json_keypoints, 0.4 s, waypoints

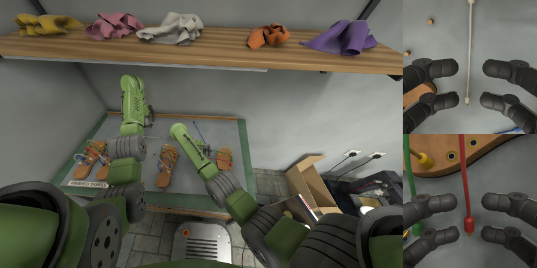R 477 1 44, -6 -54 -84, -94 30 -13, 21, tips 19 -18 131, 18 19 131, -18 18 130, -18 -19 131. L 627 345 151, 0 0 -100, 100 2 0, 21, tips 19 19 131, 18 -18 131, -18 -18 131, -18 18 131. Base. Camera 110 7 733, 62 4 -78, 6 -100 0
{"right": {"points": [484.0, 66.0, 144.7, 496.7, -5.0, 46.6, 458.1, 7.5, 41.1], "thumb": [18.5, -18.4, 130.8], "index": [18.4, 18.5, 130.7], "middle": [-18.4, 18.4, 130.4], "ring": [-18.4, -18.9, 130.6]}, "left": {"points": [627.3, 344.2, 270.8, 647.4, 345.0, 150.8, 606.6, 344.1, 150.9], "thumb": [18.7, 18.6, 130.7], "index": [18.4, -18.3, 130.8], "middle": [-18.4, -18.2, 130.6], "ring": [-18.4, 18.4, 130.8]}, "base": [0.0, 0.0, 0.000]}

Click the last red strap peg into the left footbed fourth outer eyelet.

{"right": {"points": [485.8, 55.3, 129.0, 497.6, -15.4, 30.5, 458.5, -2.2, 25.2], "thumb": [18.5, -18.2, 130.6], "index": [18.4, 18.2, 131.2], "middle": [-18.4, 18.3, 130.4], "ring": [-18.4, -19.5, 131.1]}, "left": {"points": [626.5, 344.3, 271.0, 646.9, 344.6, 151.0, 606.3, 344.0, 151.0], "thumb": [18.7, 18.5, 130.7], "index": [18.4, -18.2, 130.7], "middle": [-18.4, -18.3, 130.5], "ring": [-18.4, 18.3, 130.9]}, "base": [0.0, 0.1, 0.000]}
